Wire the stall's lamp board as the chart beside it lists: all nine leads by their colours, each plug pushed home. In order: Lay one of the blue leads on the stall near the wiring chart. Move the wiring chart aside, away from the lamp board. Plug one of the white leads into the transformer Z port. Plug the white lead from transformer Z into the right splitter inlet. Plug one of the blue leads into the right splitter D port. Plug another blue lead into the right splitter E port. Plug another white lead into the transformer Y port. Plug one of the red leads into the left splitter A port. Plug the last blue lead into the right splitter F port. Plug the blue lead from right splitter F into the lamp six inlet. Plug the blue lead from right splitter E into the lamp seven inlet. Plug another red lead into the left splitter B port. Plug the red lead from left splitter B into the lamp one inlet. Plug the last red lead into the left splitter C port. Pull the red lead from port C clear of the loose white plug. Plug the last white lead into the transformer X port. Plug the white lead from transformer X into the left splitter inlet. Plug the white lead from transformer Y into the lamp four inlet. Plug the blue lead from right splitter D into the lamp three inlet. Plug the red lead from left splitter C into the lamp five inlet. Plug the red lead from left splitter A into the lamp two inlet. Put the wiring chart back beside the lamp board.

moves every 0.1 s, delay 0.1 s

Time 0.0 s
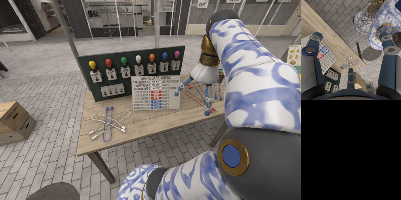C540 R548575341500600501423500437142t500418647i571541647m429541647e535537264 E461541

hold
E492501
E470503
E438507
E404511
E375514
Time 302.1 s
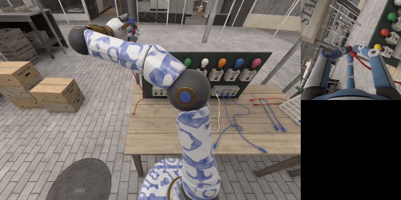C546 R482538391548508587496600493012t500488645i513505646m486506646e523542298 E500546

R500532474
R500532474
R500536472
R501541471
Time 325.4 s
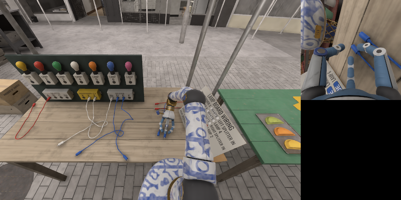C546 R528683352478560423516580558036t500474647i522513646m477513646e549592340 E500546

hold
R499505497
R498510495
R498513496
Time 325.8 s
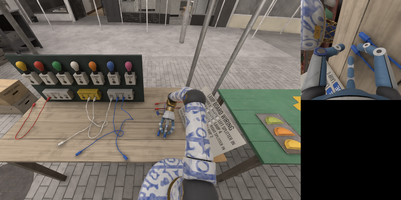C546 R528685351478560423516580558036t500474647i522513646m477513646e549592340 E500546

R499512498
R500511500
R500510500
R500509499t500503500i498502501m502502501
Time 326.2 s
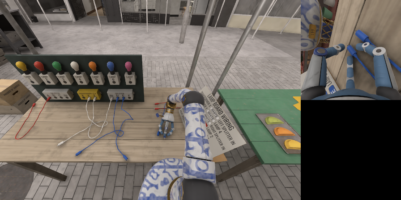C546 R527689351478560423516580558032t500474647i522506645m478506645e549595341 E500546

Rt500505500i496503502m504504502
Rt500505500i496505502m504505502
Rt500505500i495505502m504505502
Rt500505500i495505502m505505502
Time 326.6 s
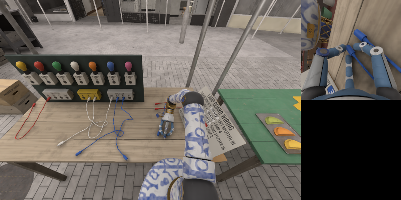C546 R527689351478560423516580558022t500480647i519503645m481503645e549596341 E500546

Rt500505500i495505502
Rt500505500i494504501m505505501
Rt500505500i494504501m505504501
Rt500500499i494504501m505504501
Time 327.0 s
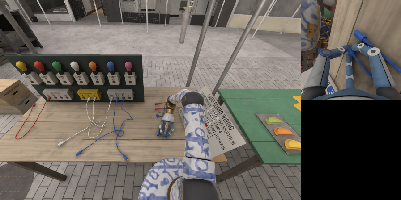C546 R527690351478560423516580558015t500484647i514502646m484502645e549596342 E500546

Rt500502499i498505500m502506501
Rt500505498i495503499m505504499
hold
R499501499i495503499
R499495499
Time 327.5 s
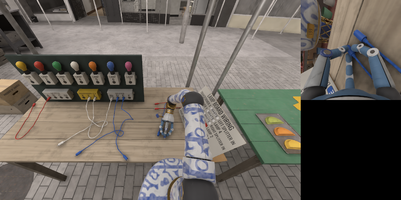C546 R527690351478560423516580558013t500485647i513502646m485502645e549596342 E500546

R500486500t500503499
R500473500t500502499m504501499
R500463500
R500459500
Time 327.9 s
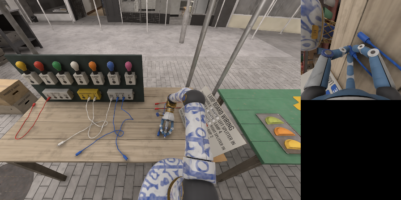C546 R527680351478560423516580558012t500488646i513505646m485506646e549588339 E500546

R500459500m505500498
R501459500
R501461500
R500475500
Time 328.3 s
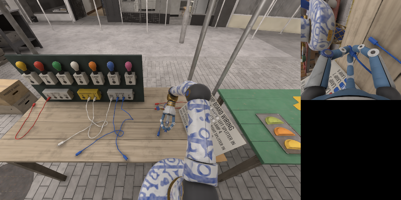C546 R527665350478561423516580558012t500488645i513505646m485506646e549577334 E500546

hold
hold
hold
hold
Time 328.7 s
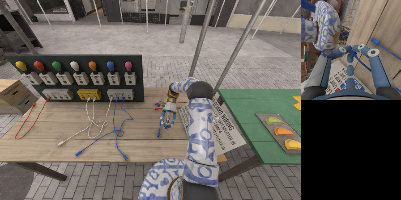C546 R527661351478560423516580558012t500488645i513505646m485506646e549576334 E500546

hold
hold
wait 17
R501498500500498499500
R502496501500494499500e501501500
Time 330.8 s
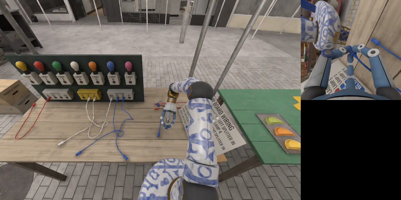C546 R527661351479560423516580558012t500488645i513505646m485507646e549576334 E500546

R504492502500489499500e499502501
R508487504500482498500e495501501
R510482507501475496500e490500501
R512477511501469495500e487499500
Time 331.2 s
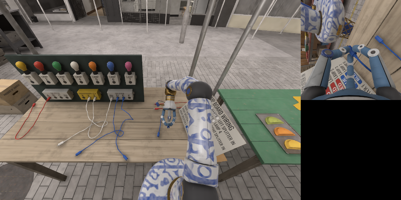C546 R531656352500561421504579561012t500488645i513505646m485507646e547576334 E500546

R514473515502464495500e484496499
R515468519503459495500e484491496
R516462524503454495500e486484491
R515455529504449495500e490475485
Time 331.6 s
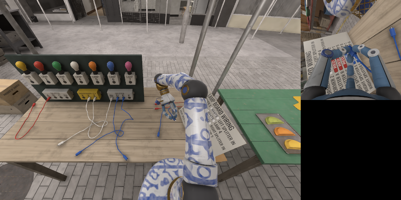C546 R539642361545563437475577558012t500488645i513505646m485507646e541572332 E500546

R514445534506444496500e498463475
R511431537508440497500e510453463
R507421537508441498500e519451453
R501420532507447499500e523456450
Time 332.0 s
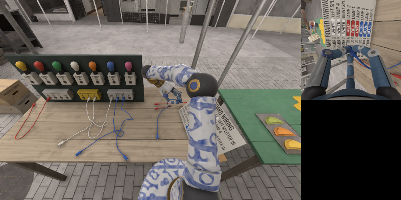C546 R544616377577564496440574530012t500488645i513505646m485507646e545555319 E500546

R496426524506457500500e522466454
R493434517505467500500e519475461
R492443512504474501500e515483469
R491453508503480501500e512488476
